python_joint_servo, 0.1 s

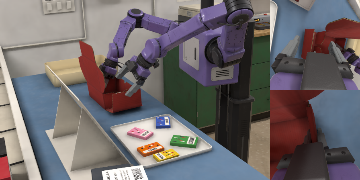R joints 113 36 60 107 -86 -65 80, 565 -104 907, 46 9 -88, 24 -97 2, 18. L joints 170 42 13 131 -71 -24 89, 498 194 1016, 59 -31 -75, 20 -84 51, 92. Torso joints 698. Base. Camera 748 1532 1481, -20 -92 -34, -97 23 -5
right.servo_j([1.972, 0.634, 1.050, 1.874, -1.496, -1.130, 1.399])
right.gripper.move(0.018)
left.servo_j([2.962, 0.733, 0.230, 2.293, -1.235, -0.424, 1.554])
left.gripper.move(0.092)
torso.move(0.698)
base.move(0.000, 0.000, 0.000)

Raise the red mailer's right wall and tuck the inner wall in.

right.servo_j([1.964, 0.640, 1.047, 1.886, -1.552, -1.099, 1.436])
right.gripper.move(0.015)
left.servo_j([2.959, 0.733, 0.233, 2.288, -1.227, -0.432, 1.547])
